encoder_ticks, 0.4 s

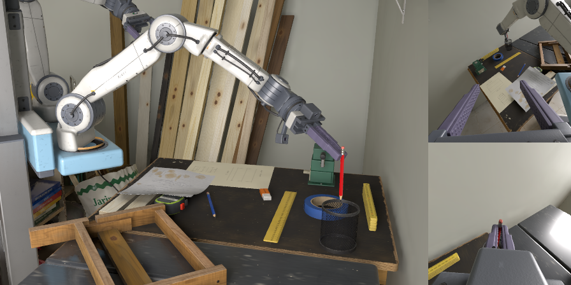R joints 41 45 80 90 -40 -69, 685 -742 215, 6 -90 -44, -100 -9 4, 6. L joints -1 -15 119 61 67 77, 583 -15 409, 26 -81 -53, -97 -21 -14, 80. Torso joints 699. Camera -56 -1463 539, 49 83 -29, 86 -51 0
2514,2557,2957,3072,1597,1265,6,2039,1880,3405,2744,2810,2924,80,699

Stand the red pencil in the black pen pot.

2513,2623,2973,2975,1590,1393,0,2039,1879,3405,2744,2811,2924,80,699
